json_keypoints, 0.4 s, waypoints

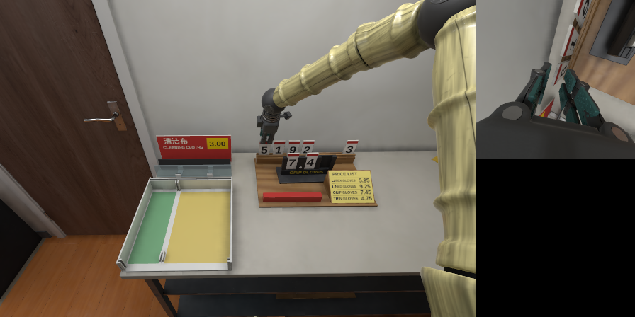R 909 -235 170, 39 -5 -92, -91 12 -40, 27. Base. Camera 133 -11 735, 75 -10 -65, -13 -99 0
{"arm": {"points": [861.4, -228.9, 280.1, 930.1, -237.4, 179.3, 887.2, -231.8, 160.6]}, "base": [0.0, 0.0, 0.000]}

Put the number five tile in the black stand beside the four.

{"arm": {"points": [914.3, -237.9, 268.8, 943.0, -241.0, 150.3, 899.4, -235.4, 147.7]}}
